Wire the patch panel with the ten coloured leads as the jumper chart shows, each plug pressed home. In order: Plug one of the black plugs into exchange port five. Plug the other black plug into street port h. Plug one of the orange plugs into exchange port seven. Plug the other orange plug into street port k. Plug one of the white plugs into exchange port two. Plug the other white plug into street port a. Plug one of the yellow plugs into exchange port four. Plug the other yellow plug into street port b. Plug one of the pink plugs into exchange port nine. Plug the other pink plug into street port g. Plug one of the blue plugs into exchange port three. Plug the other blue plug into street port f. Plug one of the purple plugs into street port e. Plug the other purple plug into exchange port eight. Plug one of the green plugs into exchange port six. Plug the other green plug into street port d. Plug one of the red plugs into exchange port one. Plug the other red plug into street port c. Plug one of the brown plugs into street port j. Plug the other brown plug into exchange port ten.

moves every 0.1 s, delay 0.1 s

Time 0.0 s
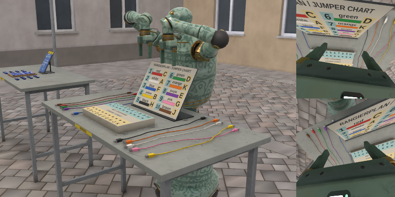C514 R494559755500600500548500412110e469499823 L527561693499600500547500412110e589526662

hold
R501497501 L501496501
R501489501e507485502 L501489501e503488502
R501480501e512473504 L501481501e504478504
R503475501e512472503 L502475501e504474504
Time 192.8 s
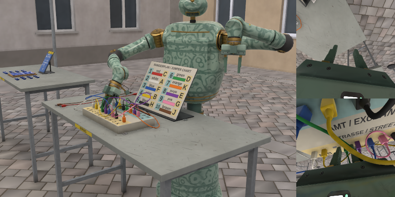C514 R437621678456584467559499419027e447560765 L600563635494598483597501476050e669531662

R508476507501500499500
R515456516502500497500e489477511
R516447523505500493500
R514449530509500488500
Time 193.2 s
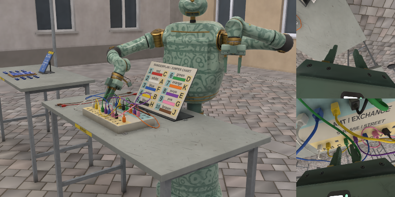C514 R443603686463589472559499419027e443551770 L600563635494598483597501476050e669531662

R513462541511499485500
R513476551512499485500
R513488560512500485500
R513497564511500485500
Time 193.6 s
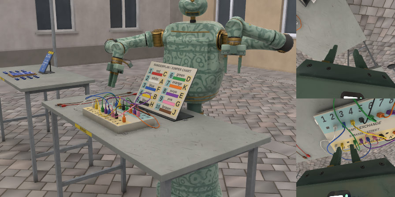C514 R448594709484598487559499419027e439542783 L599563635494598483597501476050e669531662

R514501564511500486500
R514502564511500486500
R514501564511500485500
R514501563511500485500
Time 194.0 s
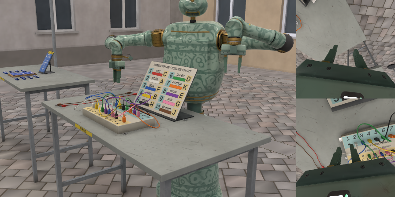C514 R453594733502600500559498419027e440538804 L599563635494598483597501476050e669531662

R515501564512500486500
R514502564511500486500
R514504563511500485500
R515507563511500485500
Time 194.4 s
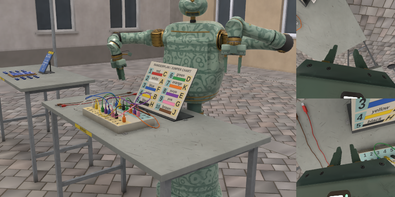C514 R460595764526595517559499419027e447534824 L600563635494598483597501476050e669531662

R515511561511500486500
R516515559511499486500
R516518559511499486500
R516519558511500486500e515494518
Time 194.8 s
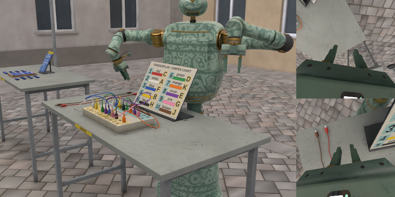C514 R467603791545583532559499419027e455529837 L600563635494598483597501476050e669531662

R516519558511500486500e513495515
R515520557510500486500e510496511
R514524554510500486500e502499502
R513529548511500486500e493508493
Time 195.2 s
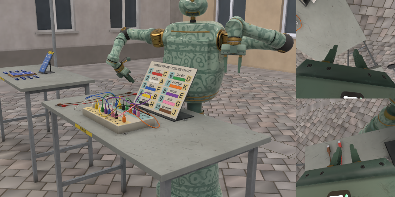C514 R472611813560568542558499419027e459527841 L600563635494598483597501476050e669531662

R509539533509499488500
R504545517506499492500
R502531507504500496500
R501511502
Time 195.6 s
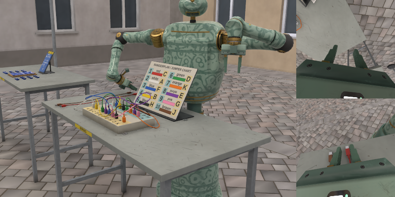C514 R475627822568554549559500419027e452536832 L599563635494598483597501476050e669532662

hold
hold
hold
hold
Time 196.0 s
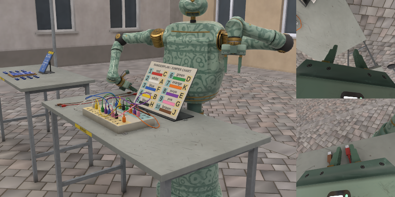C514 R475627823568555549559500419027e452536832 L599563635494598483597501476050e669531662

hold
R500503498
R500508496
R500512497
